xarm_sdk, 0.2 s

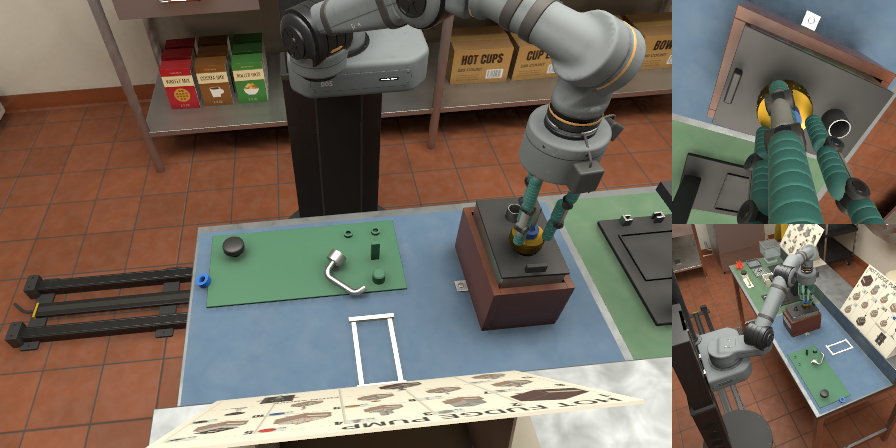R 589 261 964, 0 0 -100, -41 -91 0, 38. Base. Camera 1081 -63 1571, -66 3 -75, 8 100 -3
arm.set_servo_cartesian([588.6, 261.4, 963.9, -179.9, -0.2, -24.5])
arm.set_gripper_position(251)
base.move(0.0, 0.0, 0.0)

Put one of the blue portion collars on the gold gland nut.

arm.set_servo_cartesian([588.6, 260.4, 995.9, -179.9, -0.2, -24.5])
arm.set_gripper_position(278)
base.move(0.0, 0.1, 0.0)
